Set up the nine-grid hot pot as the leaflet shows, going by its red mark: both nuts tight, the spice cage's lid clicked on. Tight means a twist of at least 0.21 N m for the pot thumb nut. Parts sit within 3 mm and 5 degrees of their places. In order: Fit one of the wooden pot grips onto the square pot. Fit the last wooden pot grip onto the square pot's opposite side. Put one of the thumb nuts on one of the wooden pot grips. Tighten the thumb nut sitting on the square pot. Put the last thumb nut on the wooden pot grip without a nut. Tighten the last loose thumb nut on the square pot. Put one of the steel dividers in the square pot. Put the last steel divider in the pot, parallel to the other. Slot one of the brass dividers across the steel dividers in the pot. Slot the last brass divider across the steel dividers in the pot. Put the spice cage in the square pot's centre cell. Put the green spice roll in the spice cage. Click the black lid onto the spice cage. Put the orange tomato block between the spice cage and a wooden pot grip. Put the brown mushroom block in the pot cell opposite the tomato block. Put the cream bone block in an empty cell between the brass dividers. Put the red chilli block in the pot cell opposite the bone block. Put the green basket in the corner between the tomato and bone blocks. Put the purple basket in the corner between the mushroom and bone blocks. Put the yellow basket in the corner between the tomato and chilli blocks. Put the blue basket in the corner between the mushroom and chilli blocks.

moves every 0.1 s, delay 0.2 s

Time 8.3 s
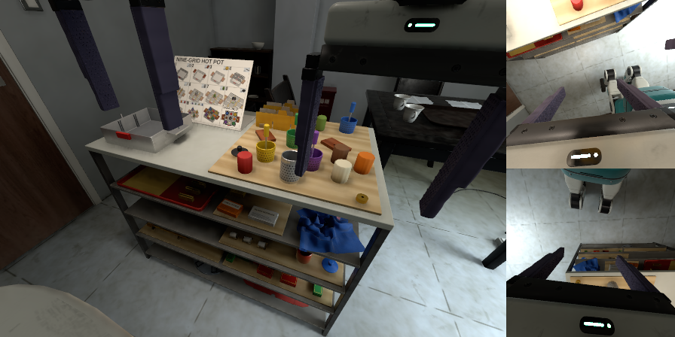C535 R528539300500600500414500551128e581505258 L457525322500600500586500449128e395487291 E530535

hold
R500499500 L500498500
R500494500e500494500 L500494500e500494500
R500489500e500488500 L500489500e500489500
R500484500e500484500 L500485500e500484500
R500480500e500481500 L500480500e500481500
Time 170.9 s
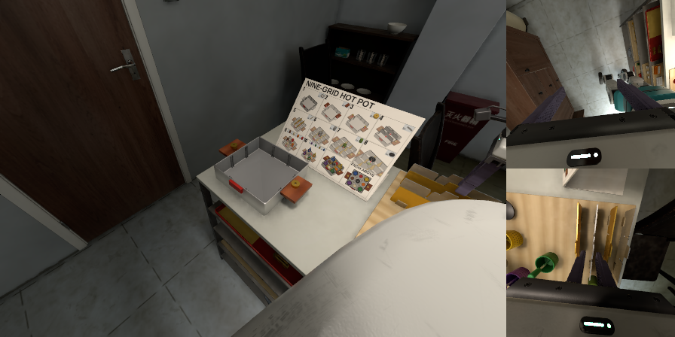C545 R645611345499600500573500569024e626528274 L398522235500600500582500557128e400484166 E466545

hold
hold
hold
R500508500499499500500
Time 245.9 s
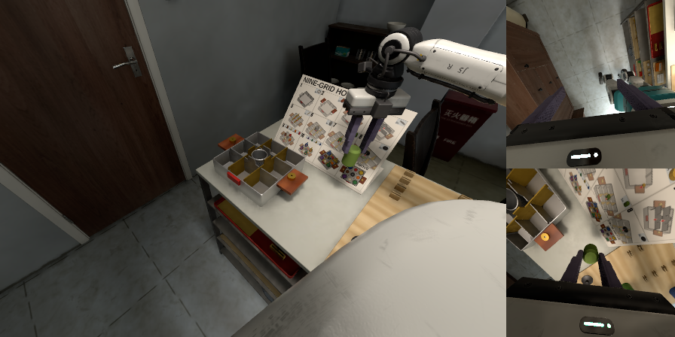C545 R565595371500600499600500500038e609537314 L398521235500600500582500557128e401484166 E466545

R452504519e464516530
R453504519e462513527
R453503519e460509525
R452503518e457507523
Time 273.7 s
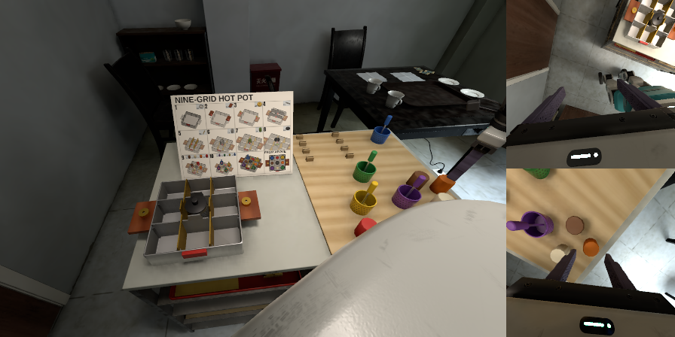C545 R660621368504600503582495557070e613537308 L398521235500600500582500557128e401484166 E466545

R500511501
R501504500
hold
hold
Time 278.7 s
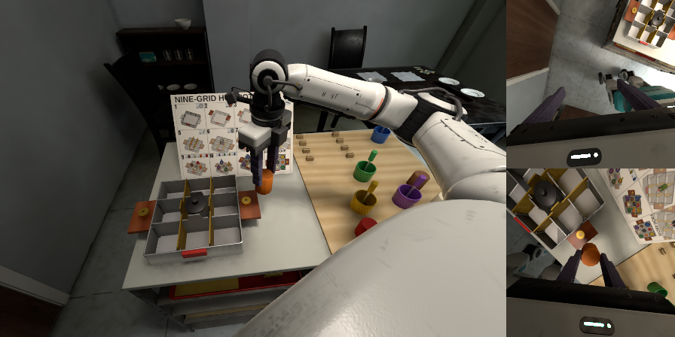C545 R499600345501600500564499577047e571550337 L398520235500600500582500557128e401483166 E466545

R458506494e461500506
R463505495500498501500
R473503496
R484501497
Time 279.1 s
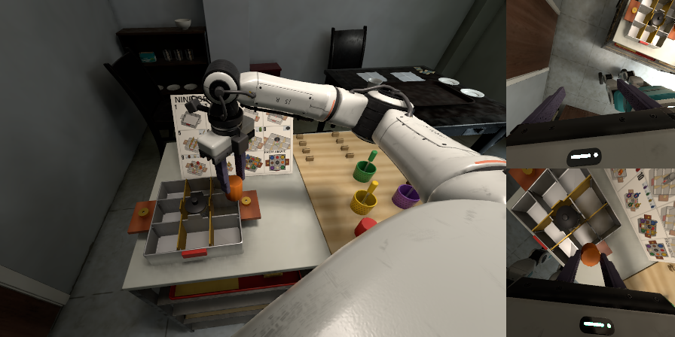C545 R480603342501600500561500579047e553550340 L398520235500600500582500557128e401483166 E466545

R493501499
hold
hold
hold
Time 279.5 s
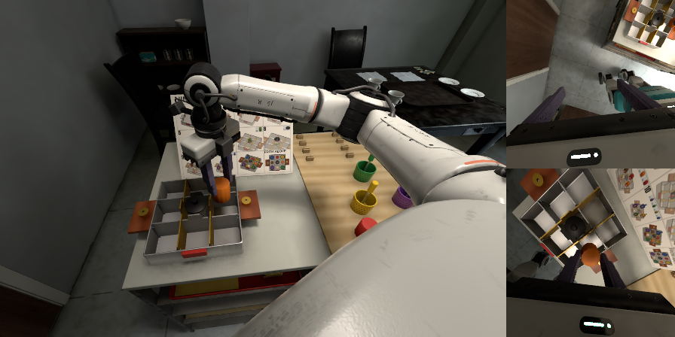C545 R476603342500600500561500579047e549550340 L398520235500600500582500557128e401483166 E466545

hold
R500502500502499499500
R500506501504499498500
R500514500504500498500
R500522500503500499500
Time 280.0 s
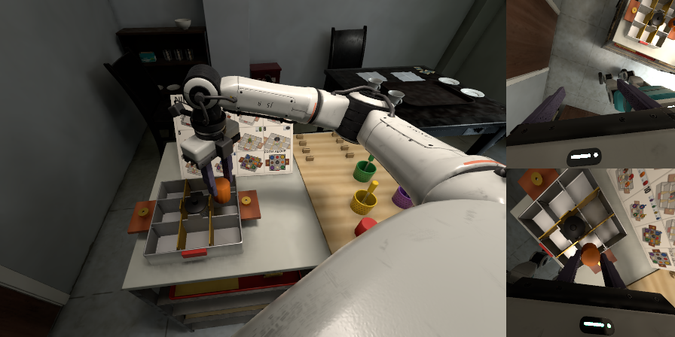C545 R476605342502600503560497580047e548550340 L398520235500600500582500557128e401483167 E466545

R500528500
R500530500
R500530500
R500529500
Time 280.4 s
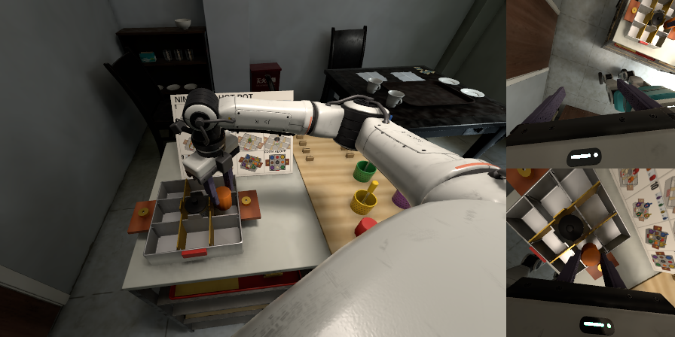C545 R476616342503600505560494580047e549555339 L398520235500600500582500557128e401483166 E466545

R500524500
R500518500
R500512500
R500507500
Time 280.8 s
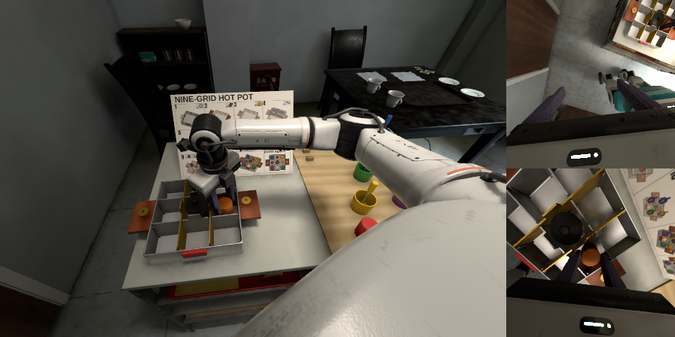C545 R476627342503600505560494580047e549560337 L398520235500600500582500557128e401483166 E466545

hold
hold
R500501500500500500515
R500501500500500500505
hold
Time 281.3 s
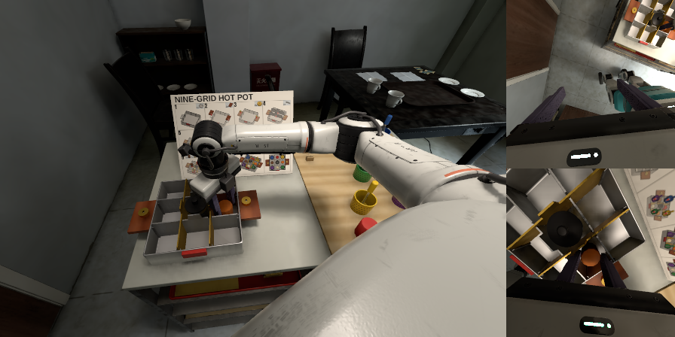C545 R476629342503600506560494580047e549561337 L398520235500600500582500557128e401483167 E466545

hold
hold
hold
hold
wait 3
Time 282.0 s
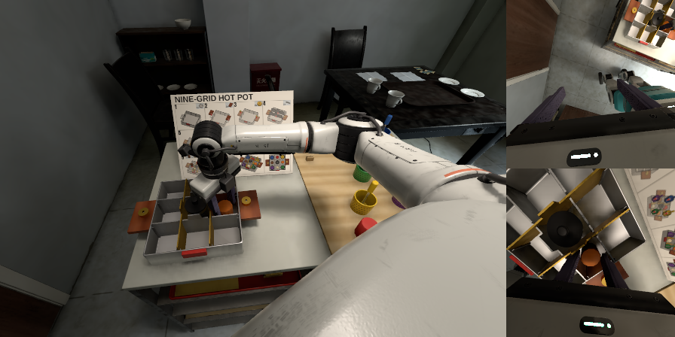C545 R476629342503600506560494580052e549561337 L398520235500600500582500557128e401483166 E466545

R500492500
R500482500
R500469500
R501460500500500500518
R507459501
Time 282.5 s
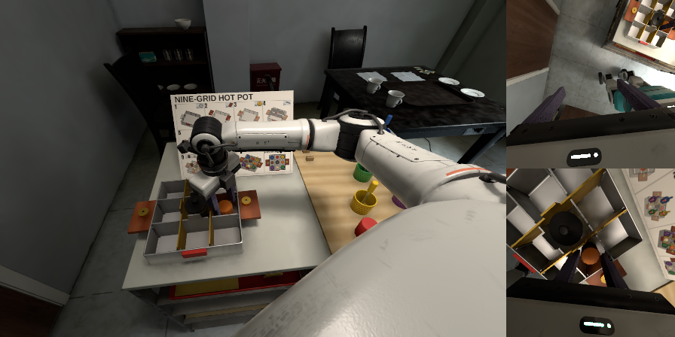C545 R476624342503600506560494580052e549557338 L398520235500600500582500557128e401483166 E466545

R516465503
R529478505499501499500
R539489507499502500500
R545495508499502500500
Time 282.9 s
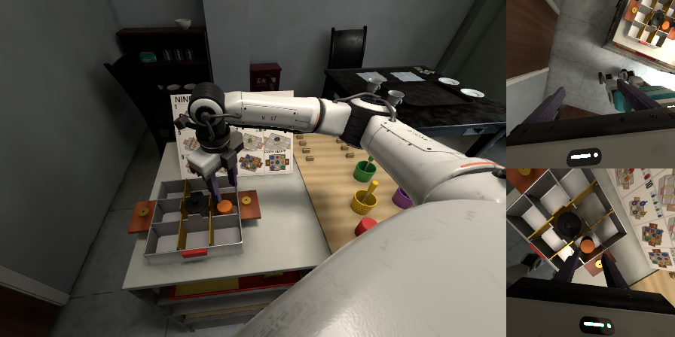C545 R481607343502600506560494580070e556551339 L398520235500600500582500557128e401483167 E466545

R548497509
R549499509500502500500
R548499509499502500500
R548498509499502499500
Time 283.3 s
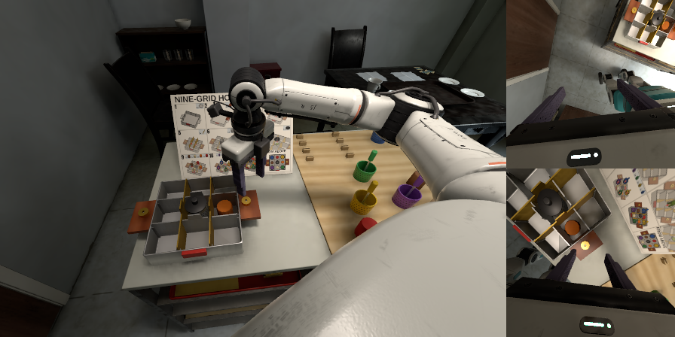C545 R501605347502600505562495578070e577548335 L398520235500600500582500557128e401483167 E466545

R549498509
R549498509499502500500
R548498509
R548498509500502500500
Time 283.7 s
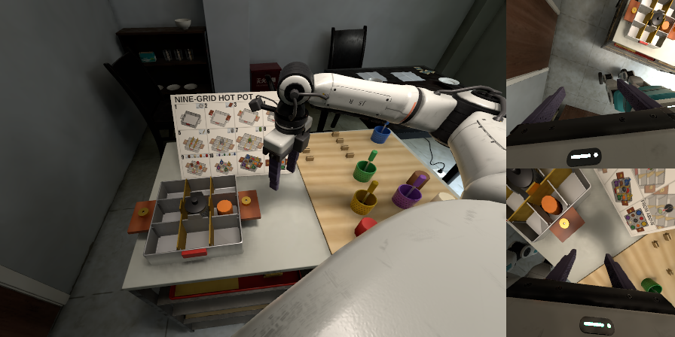C545 R523604351502600504564495577070e596543325 L398520235500600500582500557128e401484167 E466545

R549498509
R549498509499501500500
R548498509499502500500
R548499509
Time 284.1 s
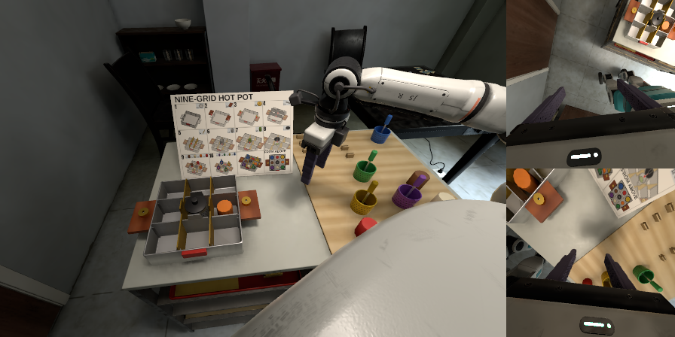C545 R545603355501600504566496575070e610536312 L398520235500600500582500557128e401483167 E466545

R549499509500502500500
R549498509499502500500
R549498509
R548499509500502500500e509495482
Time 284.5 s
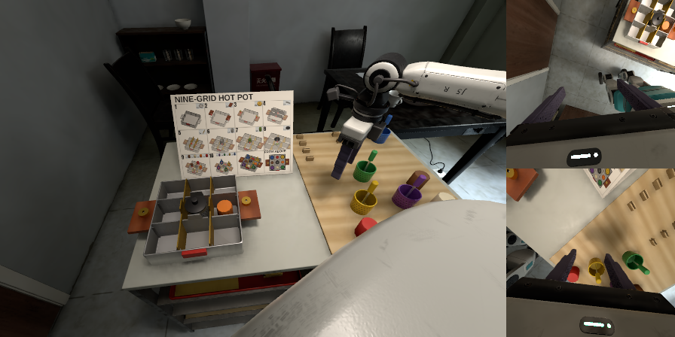C545 R567603359501600503568497573070e617530301 L398520235500600500582500557128e401483167 E466545

R548499509e507497485
R548500509500502500500
R549501508499502499500
R549500509
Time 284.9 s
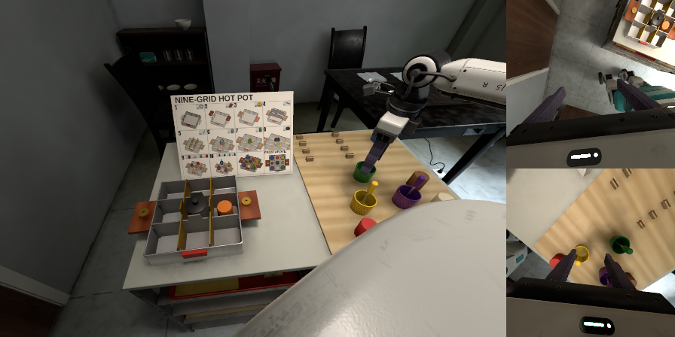C545 R588603363500600502570499572070e621528294 L398521235500600500582500557128e400484166 E466545

R549500509500502500500
R549501509
R548502509500502499500
R547502509
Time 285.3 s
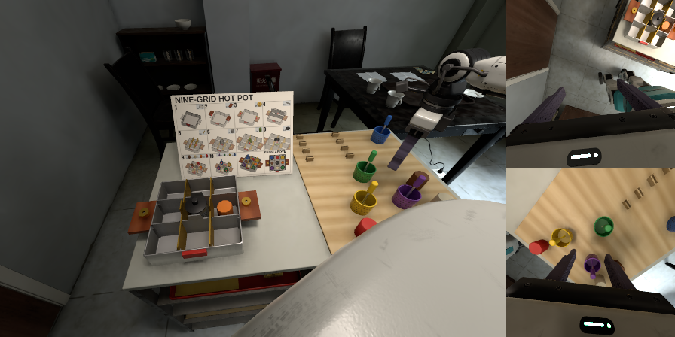C545 R611603367500600501572500570070e621527293 L398521235500600500582500557128e401484166 E466545

R545503509500501499500
R541505508500502500500
R535507507
R524506505500501499500
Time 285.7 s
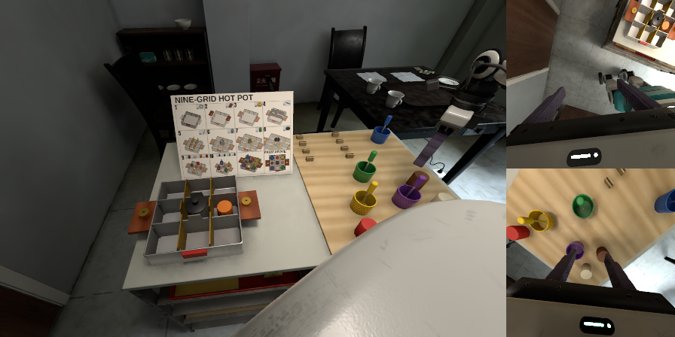C545 R631604371500600500573500568070e619529298 L398521235500600500582500557128e401484166 E466545

R515504503
R507502502
R502501501
R500501501
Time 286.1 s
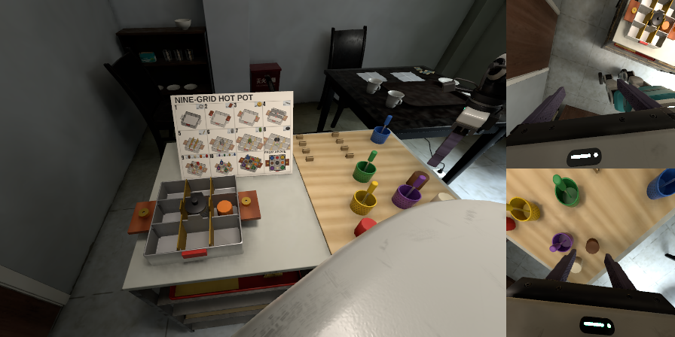C545 R641606372499600500574501567070e617531302 L398521235500600500582500557128e401484166 E466545

hold
hold
hold
R500509500
R500519501
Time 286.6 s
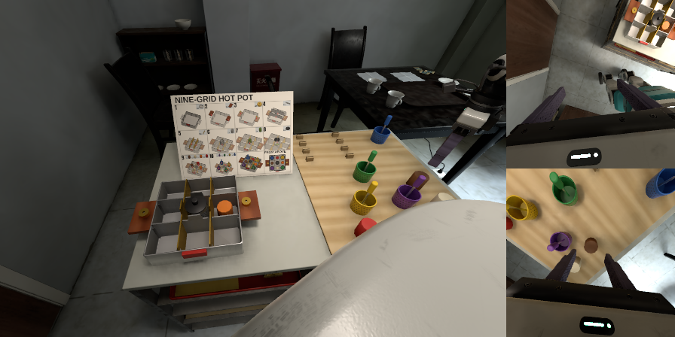C545 R641607373500600500574500567070e617531302 L398521235500600500582500557128e401484166 E466545

R500529501
R501536501
R501535501
R500530501
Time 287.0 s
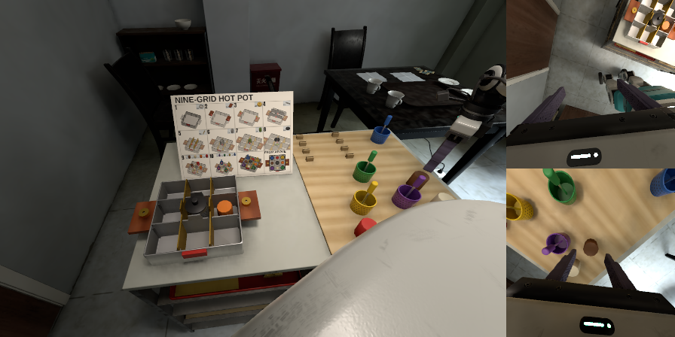C545 R641617373500600500574500567070e615534305 L398521235500600500582500557128e401484166 E466545

R500520500
R500511500
hold
R500501500
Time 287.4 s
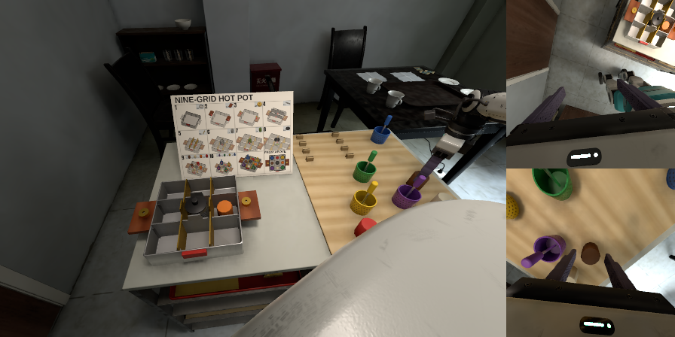C545 R641628373500600500574500567070e613536308 L398521235500600500582500557128e400484166 E466545

R500500500500500500463
hold
hold
hold
hold
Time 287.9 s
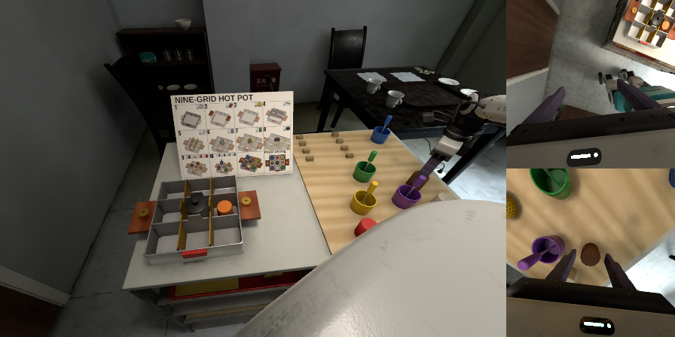C545 R641629373500600500574500567060e613536308 L398521235500600500582500557128e400484166 E466545

hold
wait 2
R500493500
R500484500
R500471500
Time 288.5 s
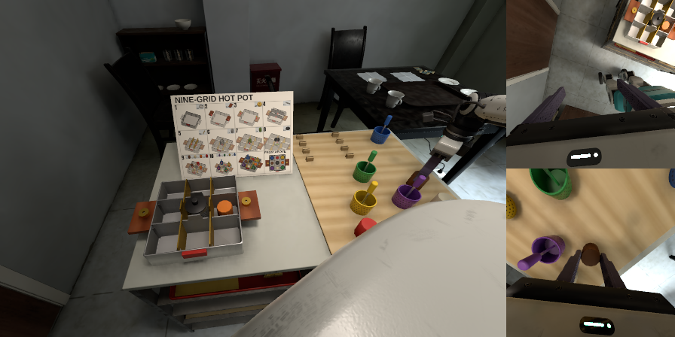C545 R641628373500600500574500567047e613536308 L398521235500600500582500557128e400484166 E466545

R500459500
R500453500e507495490
R499452500
R498453500
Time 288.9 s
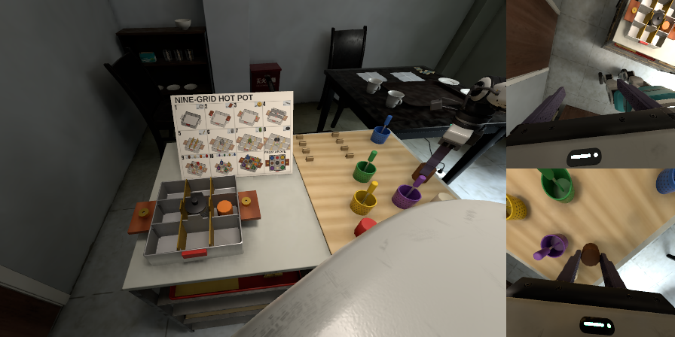C545 R641614373500600500574500567047e616533303 L398521235500600500582500557128e401484166 E466545

R494457499
R482469499
R470481498
R460491498
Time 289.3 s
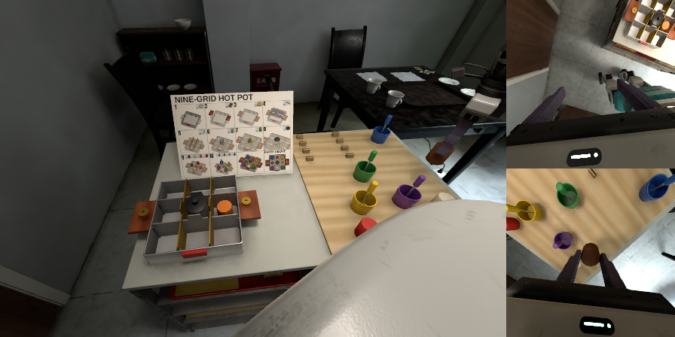C545 R639594373500600500574500567047e618530301 L398520235500600500582500557128e401484166 E466545

R454498498
R451501497
R450501497
R450500498
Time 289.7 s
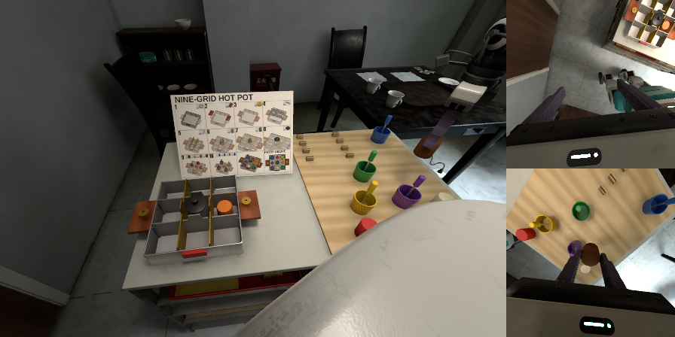C545 R621590372501600500574499567047e619528297 L398521235500600500582500557128e401484167 E466545

R451500498e497506508
R451501497
R450501497
R451500497
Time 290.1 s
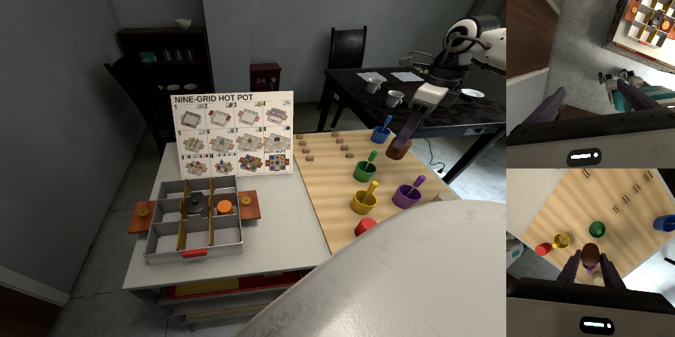C545 R599590371501600500574499567047e618530299 L398521235500600500582500557128e401483166 E466545

R452500498
R455501498
R460501498
R471500498
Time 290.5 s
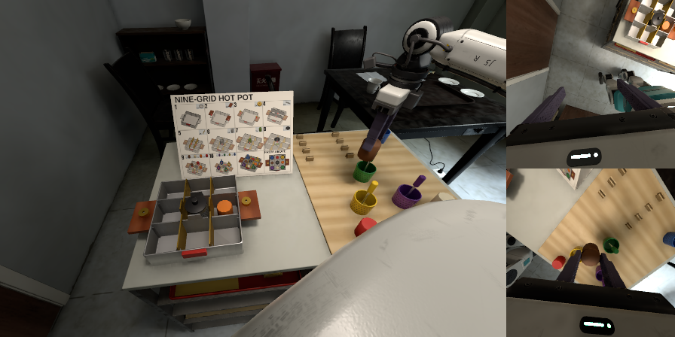C545 R577591370500600500574500567047e614533307 L398521235500600500582500557128e401484166 E466545

R482499499
R492499500
R498500500
hold
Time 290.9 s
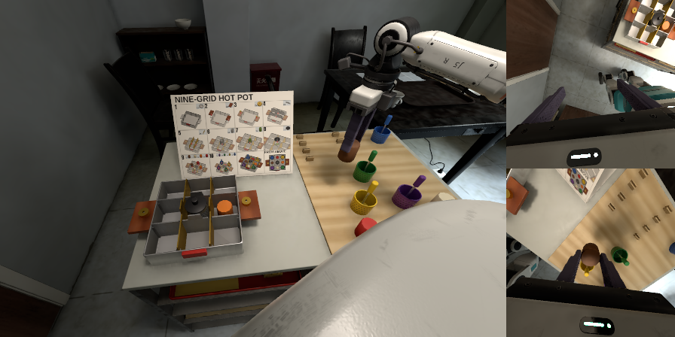C545 R566591369500600500574500567047e611535311 L398521235500600500582500557128e401484166 E466545

hold
B499500499
B490500491
B475501477
R503498498 B463501465
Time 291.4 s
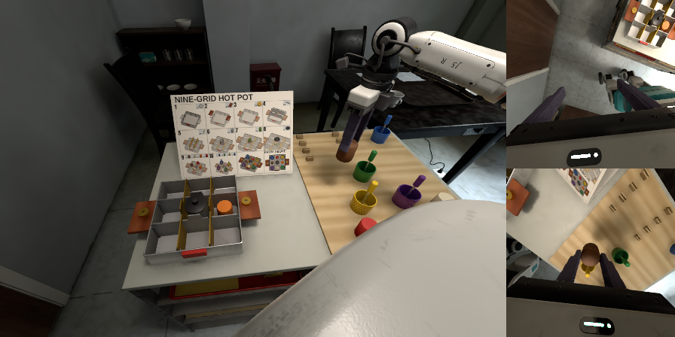C545 R566591369500600500574500567047e613535309 L398521235500600500582500557128e401484166 E466545

L503498497 B460501462
B468501470
R498501501 B484500486
R496501502 L497502502 B498500505
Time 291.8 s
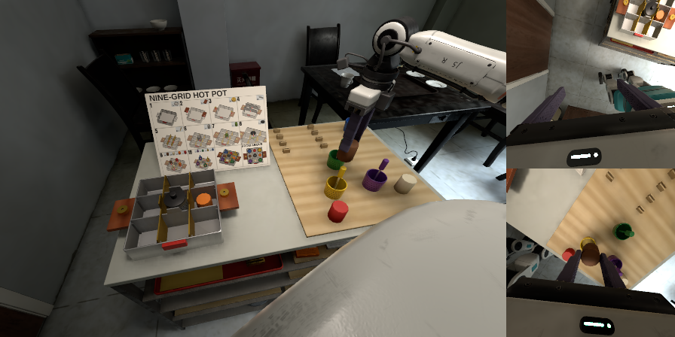C545 R566591370500600500574500567047e611535311 L398520235500600500582500557128e400484167 E466545

B503500523
R498500501 L499501500 B502500540
L500500497 B500500553
R499498499500499500500 B500500560
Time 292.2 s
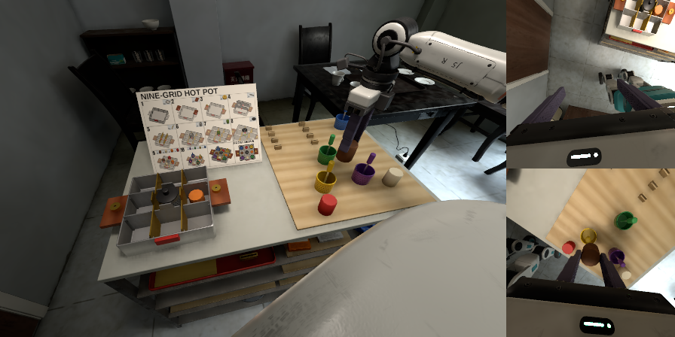C545 R566591369500600500574500567047e609535312 L398521235500600500582500557128e402483164 E466545

L499500499 B500500560
B499500555
B499500544
B500500529
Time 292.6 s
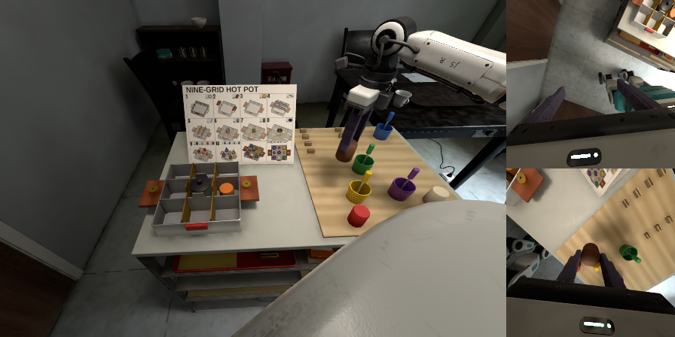C545 R565591369500600499574500568047e609535313 L398521235500600500582500557128e402484164 E466545

R501500500 L501500501 B500500512
R502501500500501500500 L501500503
hold
hold
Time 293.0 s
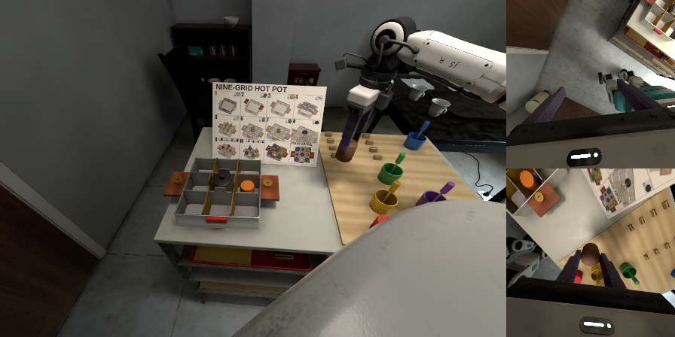C545 R566591369500600500574500567047e611535311 L398521235500600500582500557128e401484166 E466545

hold
hold
hold
R493500500
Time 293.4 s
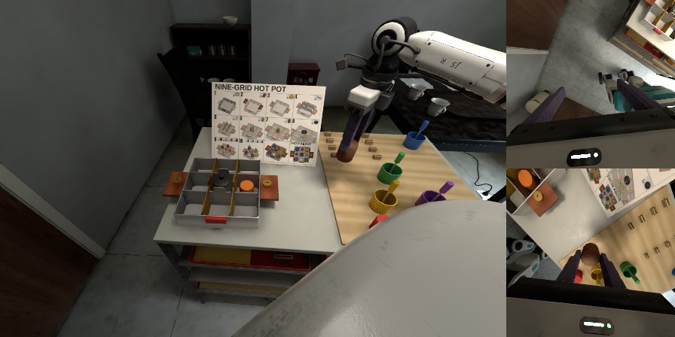C545 R566591369500600500574500567047e611535311 L398521235500600500582500557128e401483166 E466545

R484501499
R471501499
R460502499
R453502499
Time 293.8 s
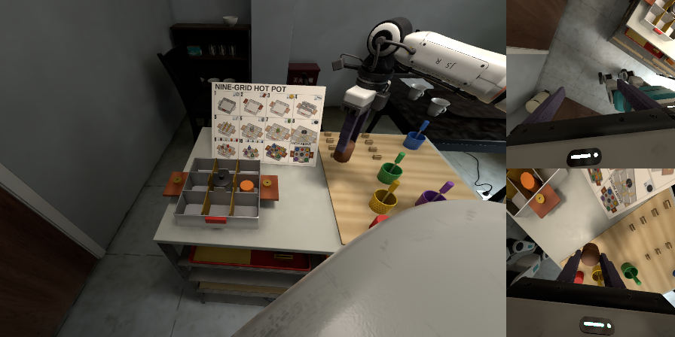C545 R561591369500600499574500567047e608537314 L398521235500600500582500557128e401484167 E466545

R451502498
R450503498
R450503499
R451503499
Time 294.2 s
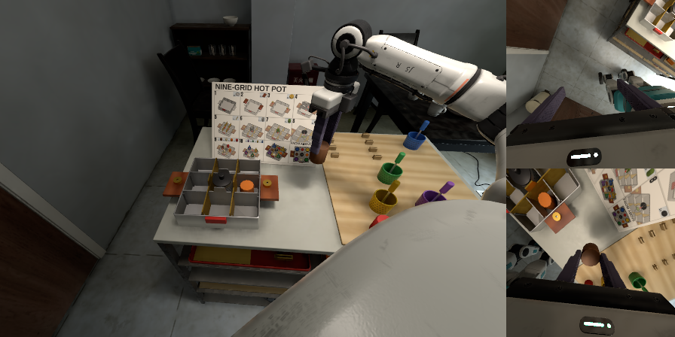C545 R540592368501600499574500567047e596542325 L398521235500600500582500557128e401483166 E466545

R451503498
R451502498
R451502499
R451503498e461500513
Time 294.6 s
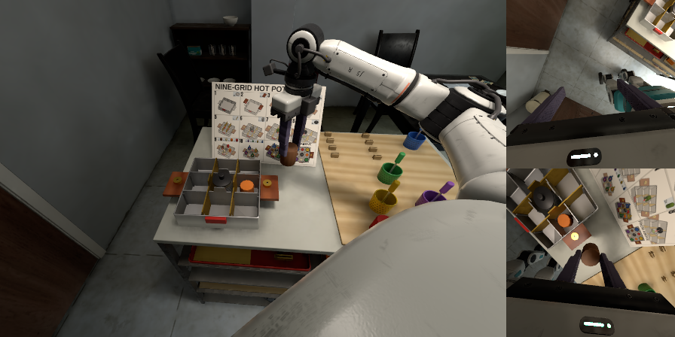C545 R518594368501600499574500567047e579546335 L398521235500600500582500557128e401483166 E466545

R450503498501500501500e462493511
R450502498e460493509
R451502499
R451503499
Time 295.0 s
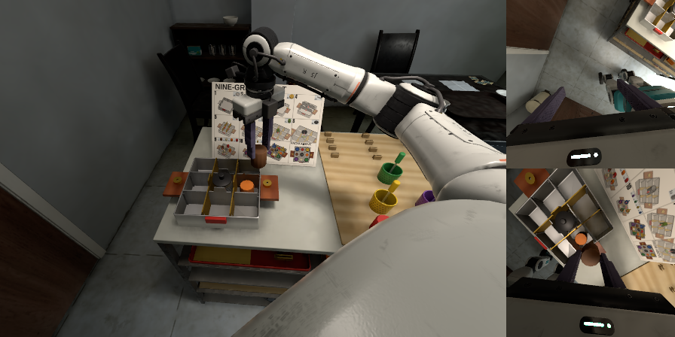C545 R495595367501600500574500567047e560545340 L398521235500600500582500557128e401484166 E466545

R451503498
R452503498
R453504499
R458508499
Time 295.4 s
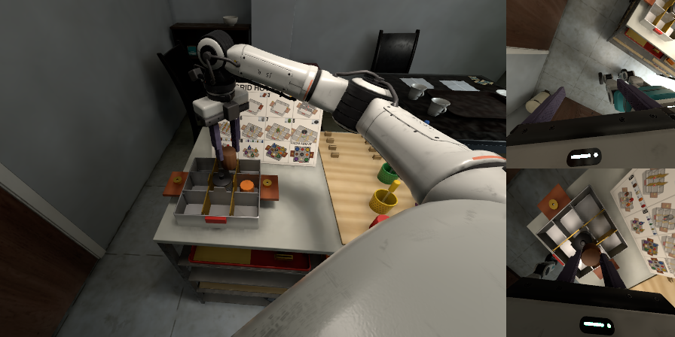C545 R473596366500600499574500567047e539544340 L398520235500600500582500557128e401483167 E466545

R465512499
R476511500
R487508500
R495504500
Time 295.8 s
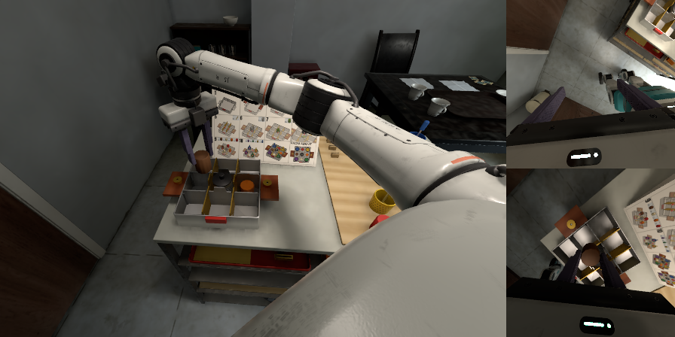C545 R456600365500600500574500567047e523544336 L398520235500600500582500557128e401483167 E466545

R499502500
hold
hold
hold
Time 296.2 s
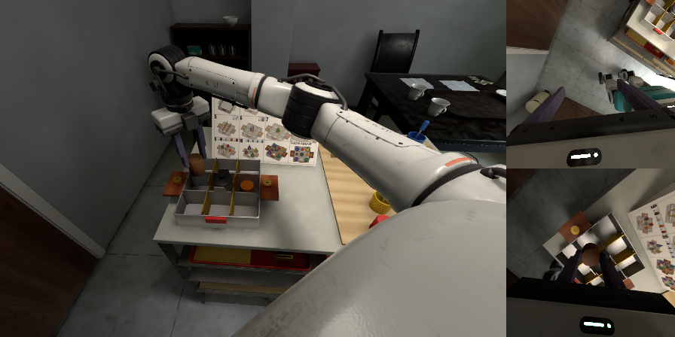C545 R454602365500600500574500567047e522544335 L398520235500600500582500557128e401483167 E466545

R498500499
R496502498
R495509497
R496518498
R497526499
